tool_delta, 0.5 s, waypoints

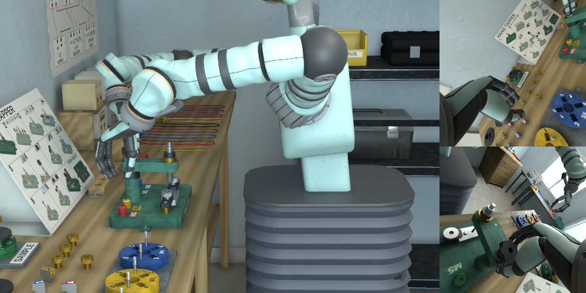R -226 459 1728, -1 100 1, 34 1 -94, 49, tips 13 8 105, 20 70 105, 5 70 105. L -195 399 1320, 0 100 0, 92 0 -40, 19, tips 13 -24 105, 20 -55 105, 5 -55 105. Base. Camera 617, 0 26 97, 100 1 0

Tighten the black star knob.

R500502499499501435501t499500500i500500500m500500500 L499501500500500500501t500501500i500500500m500500500 B500500500
